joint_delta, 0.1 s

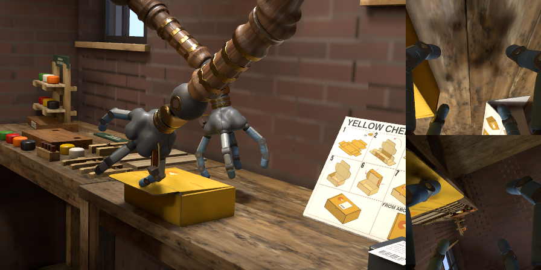R joints 39 82 -145 122 41 4 -17, 341 42 170, -20 81 -55, -48 41 78, 150, tips 0 -85 179, 85 0 179, 0 85 179, -85 0 179. L joints 32 82 -125 91 73 -40 -58, 699 92 97, 16 -22 -96, 62 78 -7, 150, tips 0 85 179, 84 0 179, 0 -84 179, -84 0 179. Torso joints 543. Base. Camera -165 -1270 452, 48 86 -16, 88 -48 4

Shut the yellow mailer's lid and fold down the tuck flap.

R496476481463416535559501t500499500i500500500m500500500r500500500 L491480494493471504523501t500500500i500500500m500500500r500500500 B500500500
